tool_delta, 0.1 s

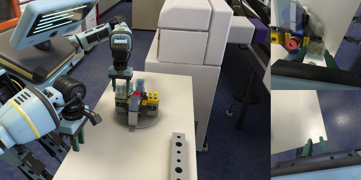R -179 533 536, 0 100 0, -25 0 -97, 25. L -64 586 970, 0 100 0, -98 0 18, 57. Base. Camera 727, 1 52 86, 100 -1 0

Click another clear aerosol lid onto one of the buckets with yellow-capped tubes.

R500500500 L500500500500500500490 B500500500
